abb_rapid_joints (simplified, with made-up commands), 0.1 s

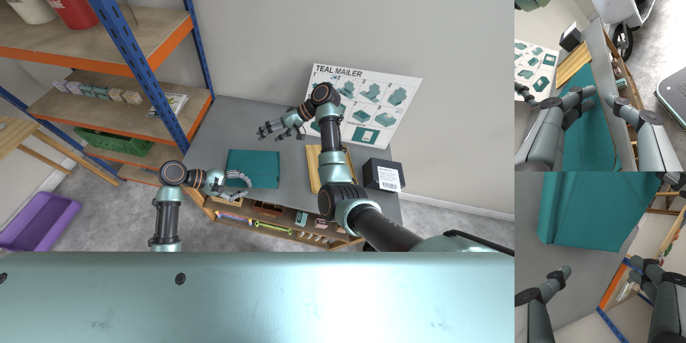R joints 35 -4 74 42 -105 -96, 582 -48 153, -3 68 -73, -34 68 65, 84, tips 0 -51 145, 12 50 147, -12 50 146. L joints -8 0 118 57 -97 -25, 380 43 122, 8 -83 -54, -74 32 -59, 13, tips 0 16 145, 12 -14 146, -12 -16 147. Torso joints 703. Base. Head 0 60. Camera 120 1 687, 50 0 -87, 0 -100 0
T_ROB_R: MoveAbsJ [35.3,-3.8,74.3,41.8,-105.1,-95.7], v10, fine, tool0;
T_ROB_R: g_MoveTo 84.5;
T_ROB_R: Set_thumb [0.0,-51.1,145.1];
T_ROB_R: Set_index [11.5,50.5,146.6];
T_ROB_R: Set_middle [-11.5,50.4,146.4];
T_ROB_L: MoveAbsJ [-8.3,-0.1,118.4,57.1,-96.6,-25.0], v10, fine, tool0;
T_ROB_L: g_MoveTo 13.3;
T_ROB_L: Set_thumb [0.0,15.8,145.2];
T_ROB_L: Set_index [11.5,-13.7,146.2];
T_ROB_L: Set_middle [-11.5,-15.5,146.5];
Set_torso [702.7];
Set_base [0.0,0.0,0.0];
Set_head [0.1,60.0];

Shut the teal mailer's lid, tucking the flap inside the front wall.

T_ROB_R: MoveAbsJ [33.7,-7.4,70.8,37.5,-100.0,-98.7], v300, fine, tool0;
T_ROB_R: g_MoveTo 84.8;
T_ROB_R: Set_thumb [0.0,-50.7,145.0];
T_ROB_R: Set_index [11.5,50.1,146.2];
T_ROB_R: Set_middle [-11.5,50.7,146.4];
T_ROB_L: MoveAbsJ [-10.0,0.0,116.3,56.9,-94.1,-28.8], v150, fine, tool0;
T_ROB_L: g_MoveTo 12.0;
T_ROB_L: Set_thumb [0.0,16.5,145.9];
T_ROB_L: Set_index [11.5,-14.1,146.3];
T_ROB_L: Set_middle [-11.5,-12.4,145.5];
Set_base [-0.2,0.1,0.0];
